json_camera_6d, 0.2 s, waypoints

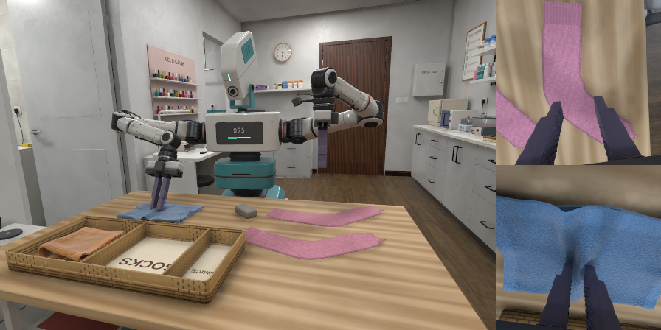R -323 150 1022, -11 95 -31, 96 2 -28, 16. L 239 -8 922, 3 98 20, 28 -20 94, 42. Base. Camera 1137, -3 -98 -19
{"right": {"position": [-0.323, 0.150, 1.022], "rotation": [0.260, 0.324, 0.909, 0.959, 0.021, -0.282], "gripper": 0.016}, "left": {"position": [0.239, -0.008, 0.922], "rotation": [-0.960, -0.024, 0.279, 0.278, -0.196, 0.940], "gripper": 0.042}, "base": [0.000, 0.000, 0.000]}

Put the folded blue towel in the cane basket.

{"right": {"position": [-0.325, 0.118, 1.015], "rotation": [0.260, 0.322, 0.910, 0.959, 0.022, -0.282], "gripper": 0.009}, "left": {"position": [0.239, -0.009, 0.922], "rotation": [-0.960, -0.024, 0.279, 0.278, -0.197, 0.940], "gripper": 0.042}, "base": [0.000, 0.000, 0.000]}
